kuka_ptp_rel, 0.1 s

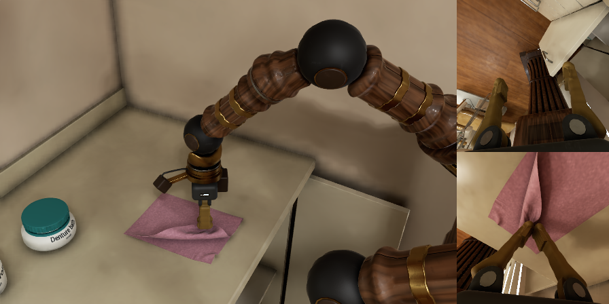R joints 129 6 -34 96 36 -42 -40, 442 -456 934, 0 1 -100, -26 -96 0, 1. L joints 142 -8 37 94 -22 -52 49, 430 -4 1034, 0 0 -100, 0 -100 0, 100. Torso joints 405. Camera 649 262 1631, -27 -77 -58, -95 32 2

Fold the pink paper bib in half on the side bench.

R: PTP_REL {A1 0.38, A2 0.65, A3 -1.09, A4 0.79, A5 0.87, A6 0.60, A7 1.35}
R: GRIP(0.1)
